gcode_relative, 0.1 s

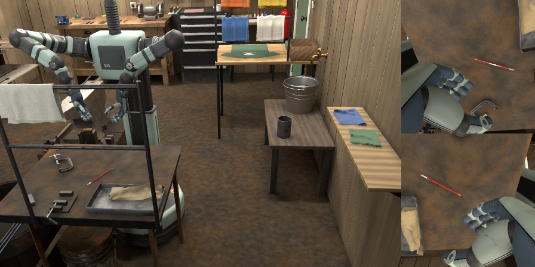R 404 -53 1037, 53 72 -46, -45 -22 -87, 47, tips 13 9 105, 17 68 106, 4 70 105, -11 70 102. L 397 69 1035, 55 -69 -47, 43 -24 87, 47, tips 13 -10 105, 17 -70 105, 4 -69 105, -10 -70 102. Base. Camera 1756 810 1724, -86 -19 -47, -20 98 -4

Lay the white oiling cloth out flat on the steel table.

T1 G91 G1 X9.2 Y4.3 Z6.5 A2.2 B-2.7 C1.0 S41.8
T1 M100 (thumb) 0.0 1.7 0.2
T1 M100 (middle) 0.0 -1.2 0.0
T1 M100 (ring) 0.0 -2.3 -0.1
T2 G91 G1 X8.3 Y-5.0 Z5.4 A-2.1 B-2.8 C-1.2 S41.0
T2 M100 (thumb) 0.0 -3.8 0.0
T2 M100 (middle) 0.0 1.1 0.0
